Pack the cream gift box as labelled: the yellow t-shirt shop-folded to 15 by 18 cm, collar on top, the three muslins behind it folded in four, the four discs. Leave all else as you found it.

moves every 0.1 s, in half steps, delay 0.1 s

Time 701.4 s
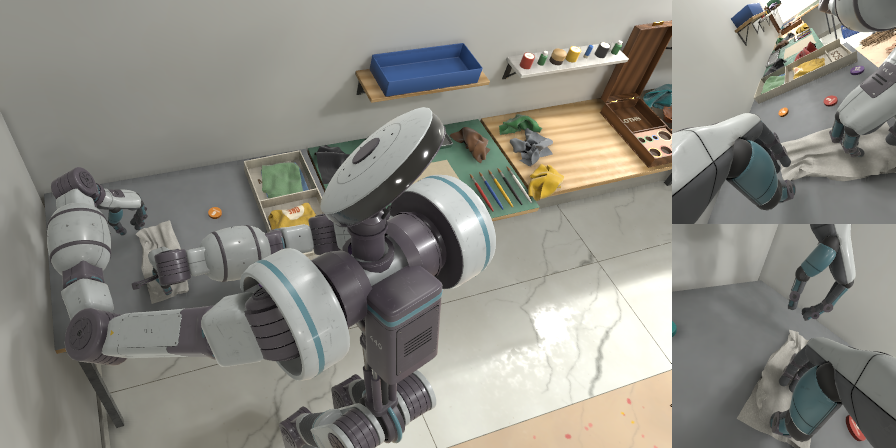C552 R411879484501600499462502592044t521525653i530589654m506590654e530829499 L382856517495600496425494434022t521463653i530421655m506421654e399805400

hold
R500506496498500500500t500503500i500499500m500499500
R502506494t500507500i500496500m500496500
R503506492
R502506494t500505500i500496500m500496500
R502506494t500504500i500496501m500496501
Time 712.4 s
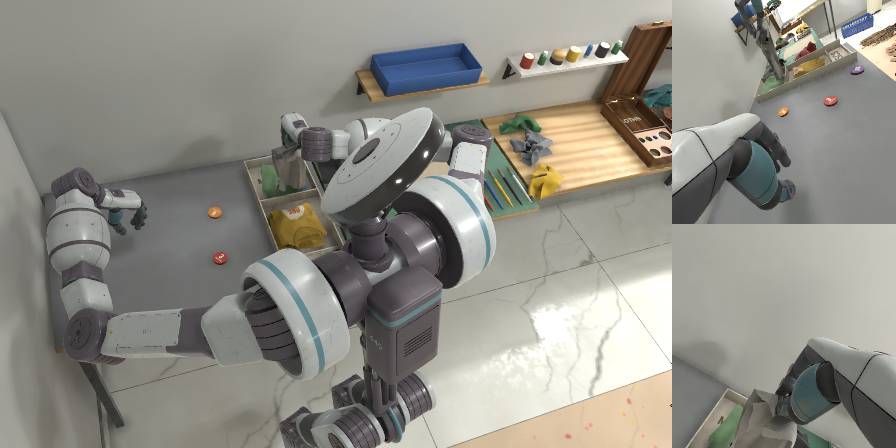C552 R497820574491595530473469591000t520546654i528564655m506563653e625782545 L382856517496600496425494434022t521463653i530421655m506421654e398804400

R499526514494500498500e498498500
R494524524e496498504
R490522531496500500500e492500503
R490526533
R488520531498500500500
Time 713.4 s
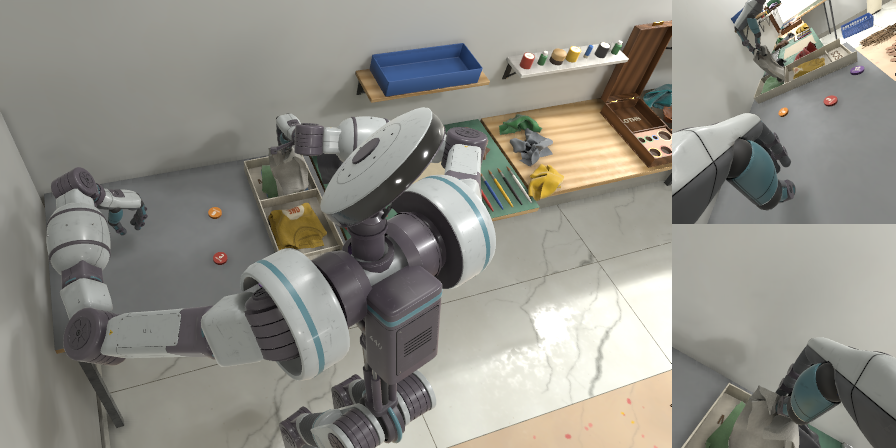C552 R493832588493596526473473592000t520546654i528564655m506563653e621785545 L382856517495600496425494434022t521463653i530421655m506421654e398804400

R492524527
R492524527
R492524525e492502501
R493520520
R497514516
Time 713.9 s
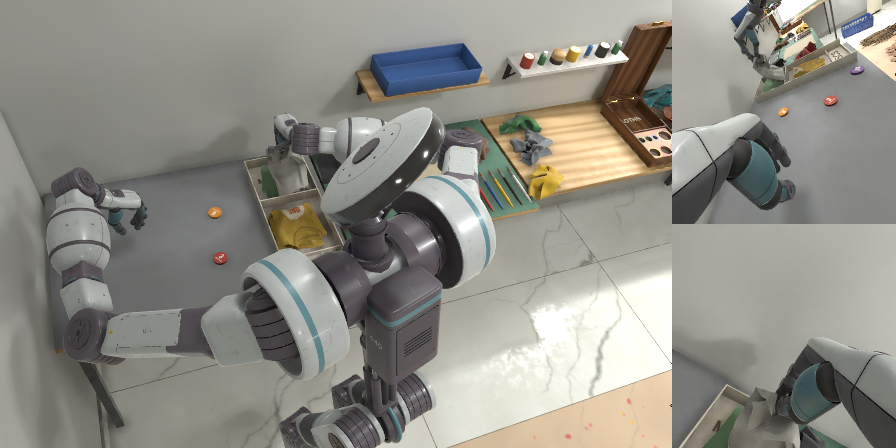C552 R491838594492596526473473592000t520546654i528564655m506563653e618786545 L382856517495600496425494434022t521463653i530421655m506421654e398804400

R497508508
hold
hold
hold
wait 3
R498500506
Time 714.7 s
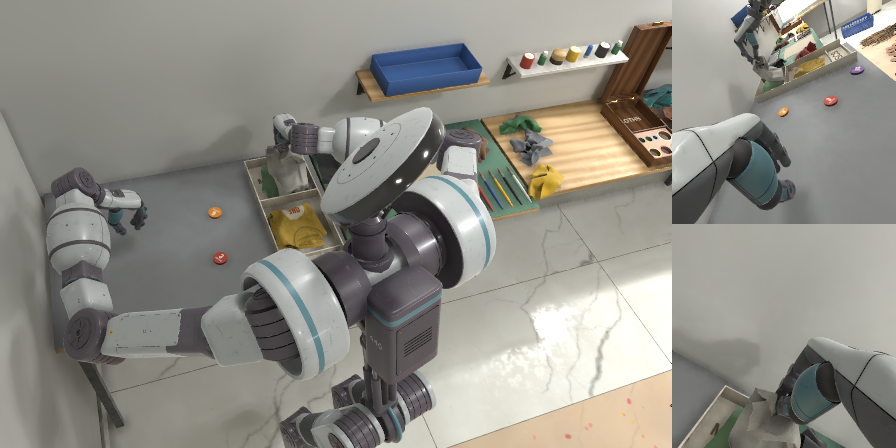C552 R491839595492596526473473592000t520546654i528564655m506563653e618787545 L382856517496600496425494434022t521463653i530421655m506421654e398804400

R495500512502500500500
R491500519504500500500
R486500525504500502500
R484498527504500502500
R484498529506500502500
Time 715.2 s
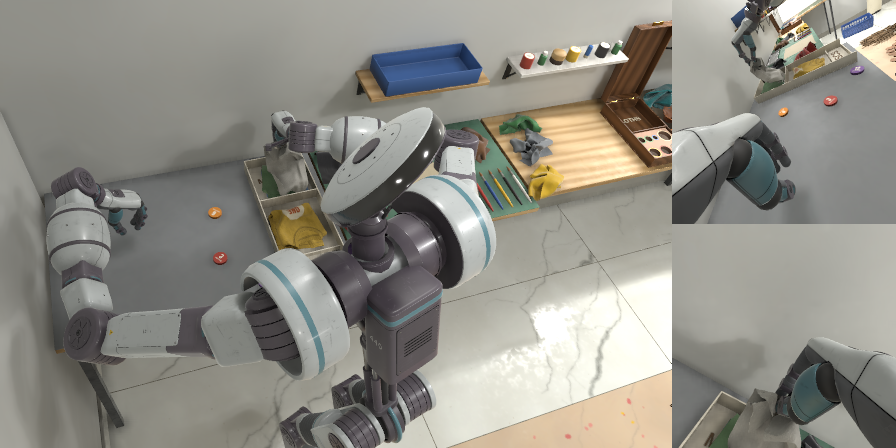C552 R489838600491595529473470592000t520546654i528564655m506563653e615787546 L382856517495600496425494434022t521463653i530421655m506421654e398804400

R486498527
R486500527506500500500e486498505
R488498523
R491500517504500502500
hold
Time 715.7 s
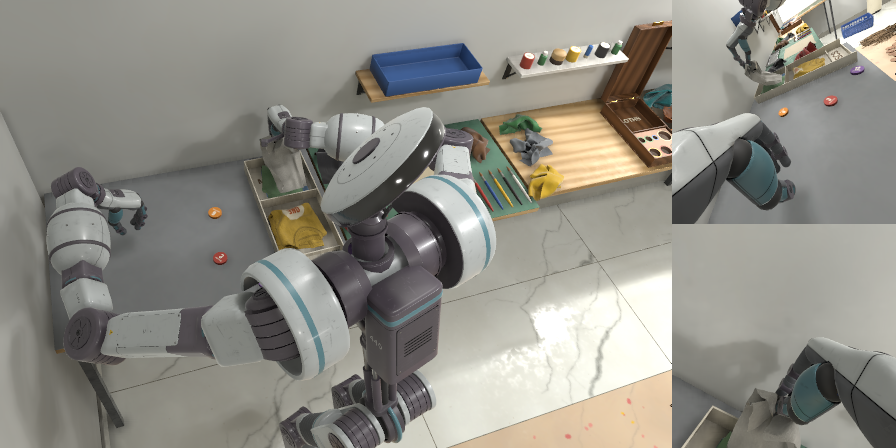C552 R485838606490594532473466590000t520546654i528564655m506563653e612788546 L382856517495600496425494434022t521463653i530421655m506421654e398804400

hold
R500498500
hold
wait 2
R500508502
R500514502
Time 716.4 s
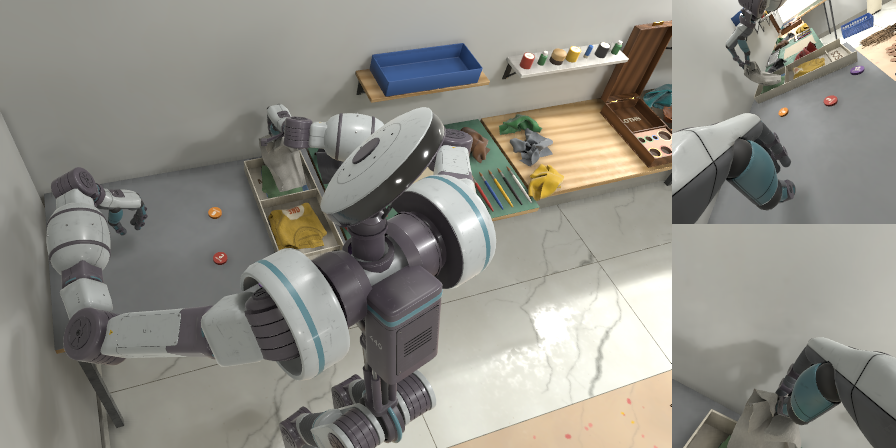C552 R485838606490594533473466590000t520546654i528564655m506563653e612788546 L382856517496600496425494434022t521463653i530421655m506421654e398804400

R500524502
R502528502
R502532502
R502530502
R502530500498500498500
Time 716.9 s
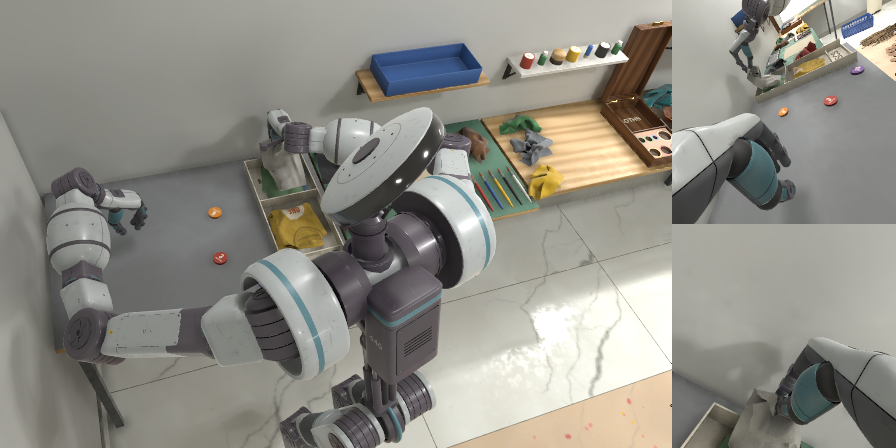C552 R485845607490594533473466590000t520546654i528564655m506563653e611791545 L382856517496600496425494434022t521463653i530421655m506421654e398804400

R502530498494500498500e496502502
R502530496490500497500e496498502
R505528492488500497500
R507526488486500495500
R509524487484500495500
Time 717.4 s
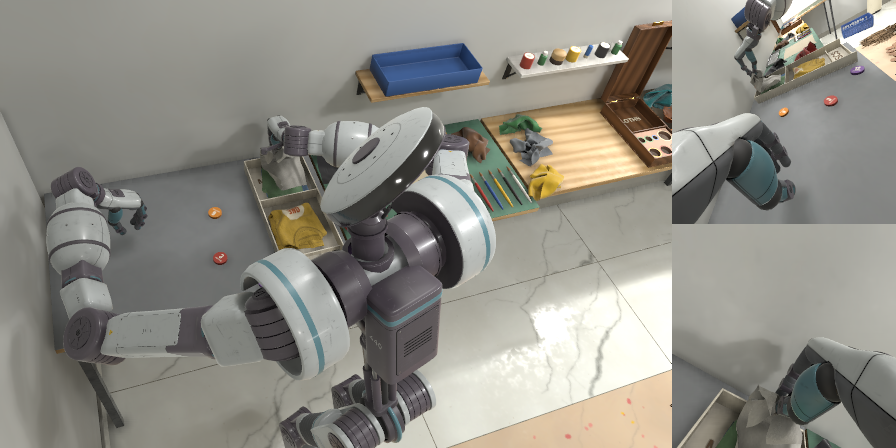C552 R487854605493597524472475593000t520546654i528564655m506563653e611792545 L382856517496600496425494434022t521463653i530421655m506421654e398804400

R507518484480500495500
R507514482476500494500
R508512478477500492500
R510510477477500492500
R508506478480500495500
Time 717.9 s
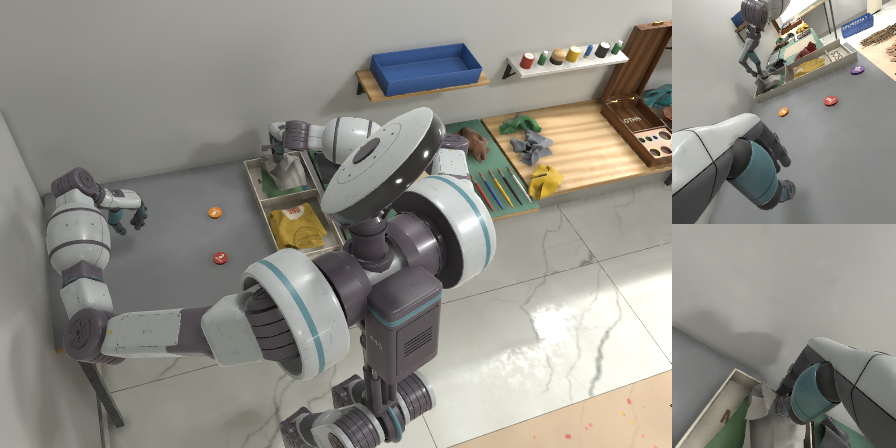C552 R489857599499600505472495596000t520546654i528564655m506563653e610790546 L382856517496600496425494434022t521463653i530421655m506421654e398804400

R507502484484500497500
R505502490
R502500496
hold
hold
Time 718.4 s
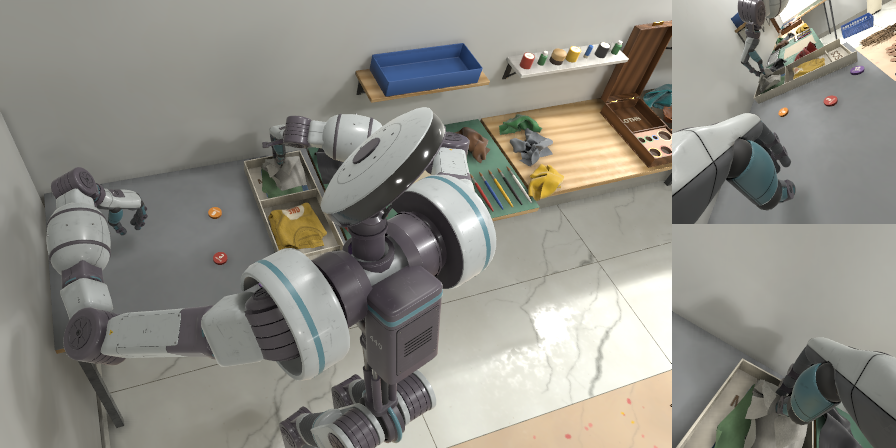C552 R490857597500600500472500596000t520546654i528564655m506563653e610790546 L382856517496600496425494434022t521463653i530421655m506421654e398804400

hold
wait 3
R502500498494500498500
R506502496488500495500e495488508
R509502493480500495500
R511504491475498492500
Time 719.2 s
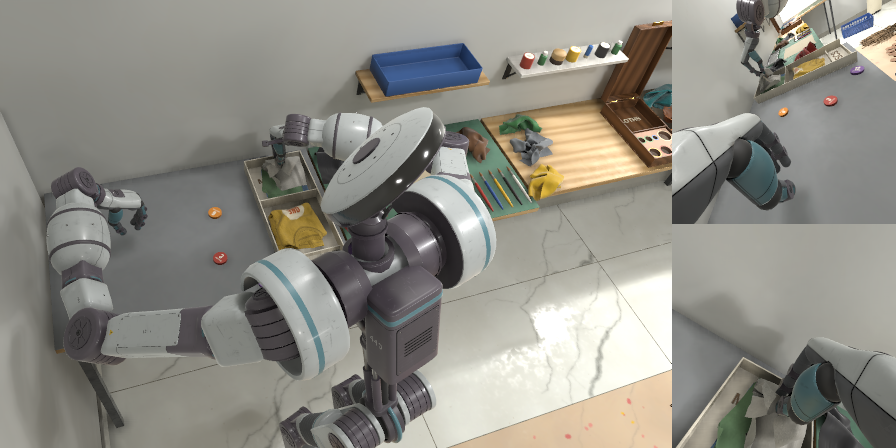C552 R491858596502600493472508596000t520546654i528564655m506563653e609788547 L382856517496600496425494434022t521463653i530421655m506421654e398804400

R511504489473498492500
R509508489473500492500
R509516487473500492500
R507520486475500492500
R505522490480500495500
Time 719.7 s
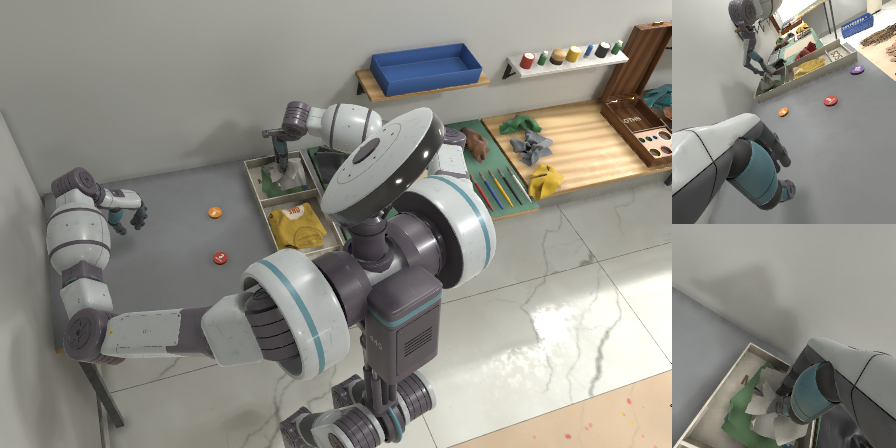C552 R494860592508596472472529592000t520546654i528564655m506563653e606788548 L382856517495600496425494434022t521463653i530421655m506421654e398804400

R500524496488500497500
R494524500496500498500
R490524503502500500500
R486520505504500500500
R488516505504500500500
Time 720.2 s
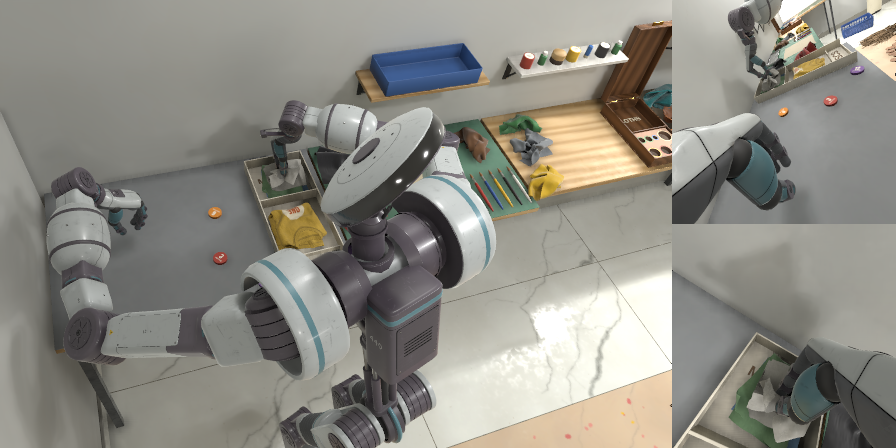C552 R492866591510593466473536589000t520546654i528564655m506563653e602790547 L382856517495600496425494434022t521463653i530421655m506421654e398804400

R490506503
hold
hold
hold
hold
R500502500506500502500
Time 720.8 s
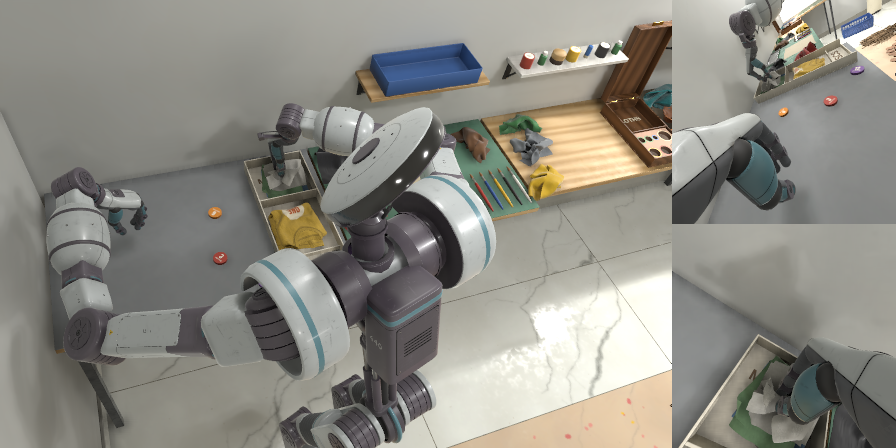C552 R491867592510594467473535590000t520546654i528564655m506563653e601791547 L382856517495600496425494434022t521463653i530421655m506421654e398804400

R500502496512500505500t504521491i501488494m500500498e516496499
R502502494516500505500t502498498i502511501m500514501
R502500494516500505500t501481500i501522500m500524501
R503504492514500503500t501477501i500521500m500521501
R503506490514500503500t500482501i500516499m500514500
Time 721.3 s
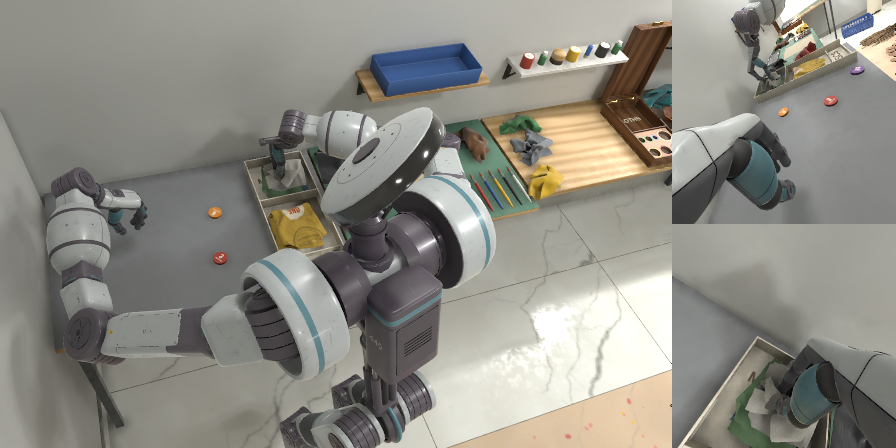C552 R491867591507597477472524593022t521537653i530579655m506581654e605791546 L382856517496600496425494434022t521463653i530421655m506421654e398804400

R503506490516500505500t500494500
R503506490516500505500i500503500
R503502490514500505500
R503502490514500505500
R505504490516500505500
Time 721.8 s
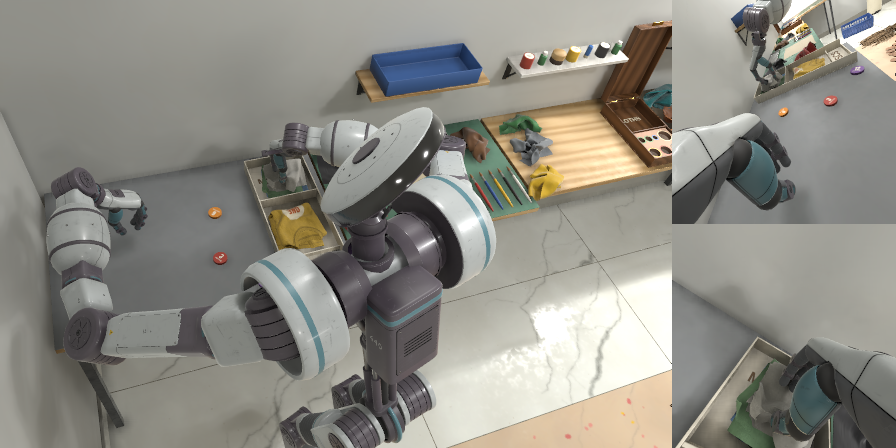C552 R492868590503599490471511595043t521526653i530590655m506590654e610793544 L382856517496600496425494434022t521463653i530421655m506421654e398804400

R503504488516500505500
R503502490516500503500
R503502490514500503500
R503502492
R503500492
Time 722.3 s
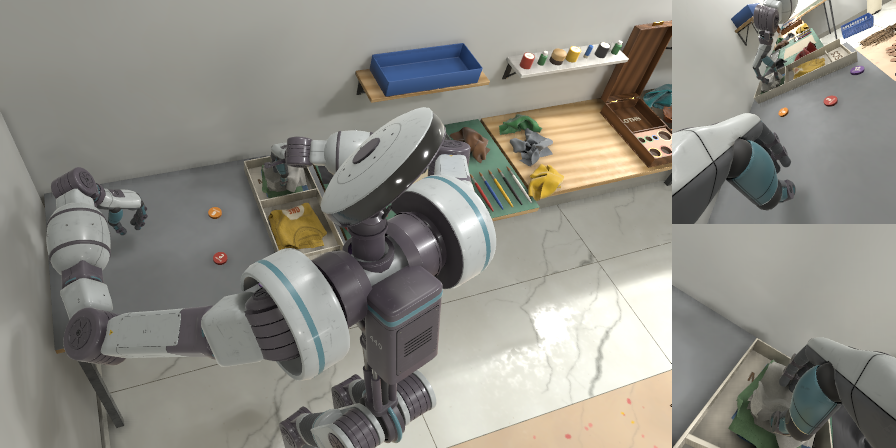C552 R492869588500600503471497596043t521526653i530590655m506590654e613795542 L382856517496600496425494434022t521463653i530421655m506421654e398804400

R502500494
R502502494
R500502494
R500500494
R500500494e502494502
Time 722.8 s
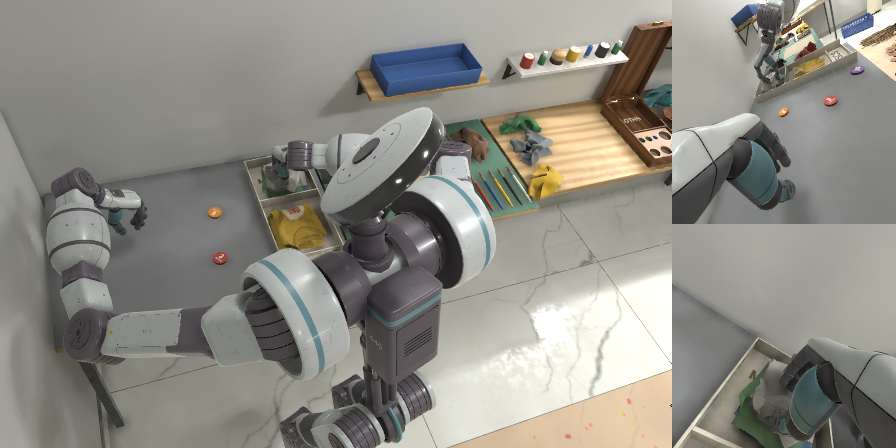C552 R493869586500600503471497596043t521526653i530590655m506590654e614795542 L382856517496600496425494434022t521463653i530421655m506421654e398804400

R502500496
hold
hold
hold
hold
R500486500
